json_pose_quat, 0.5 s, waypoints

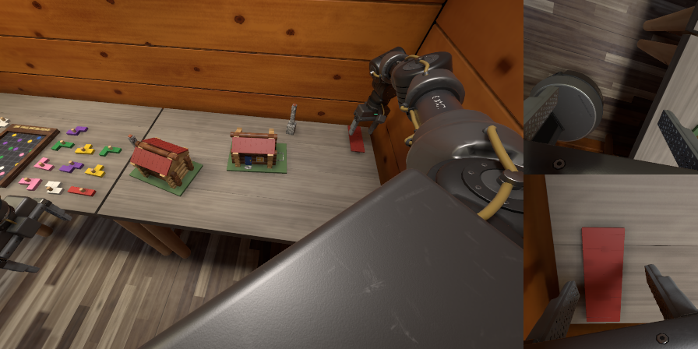R 446 -736 884, 2 3 -100, 44 90 4, 73. L 509 301 1007, 0 0 -100, 80 -60 0, 110. Base. Camera 111 -39 1501, 49 -31 -82, -53 -85 0
{"right": {"position": [0.446, -0.736, 0.884], "rotation": [0.004, 0.224, 0.974, 0.017], "gripper": 0.073}, "left": {"position": [0.509, 0.301, 1.007], "rotation": [0.000, -0.896, -0.444, -0.001], "gripper": 0.110}, "base": [0.000, 0.000, 0.000]}

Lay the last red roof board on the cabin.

{"right": {"position": [0.446, -0.746, 0.861], "rotation": [0.000, 0.345, 0.939, 0.000]}}
